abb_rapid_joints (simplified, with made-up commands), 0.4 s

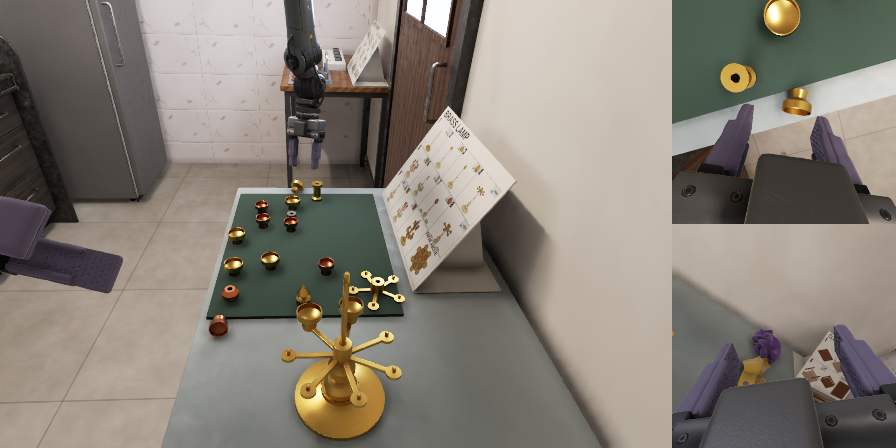R joints -38 12 3 134 -22 -11 -40, 398 -170 430, 89 42 -17, 38 -48 79, 94. L joints 1 76 -100 64 16 27 14, 26 618 92, 8 -27 -96, -99 -14 -5, 58. Torso joints 726. Base. Camera 651 -263 597, -42 72 -55, 85 52 3
T_ROB_R: MoveAbsJ [-38.2,12.1,3.1,133.9,-22.2,-10.9,-40.4], v10, fine, tool0;
T_ROB_R: g_MoveTo 94.0;
T_ROB_L: MoveAbsJ [0.6,75.9,-99.6,63.8,15.5,26.9,14.1], v10, fine, tool0;
T_ROB_L: g_MoveTo 58.3;
Set_torso [725.9];
Set_base [0.0,0.0,0.0];

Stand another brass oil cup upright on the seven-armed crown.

T_ROB_R: MoveAbsJ [-38.2,12.1,3.1,133.9,-22.1,-10.9,-40.5], v10, fine, tool0;
T_ROB_L: MoveAbsJ [-4.5,71.3,-98.7,53.8,21.1,31.5,15.9], v100, fine, tool0;
Set_base [0.0,-0.1,0.0];
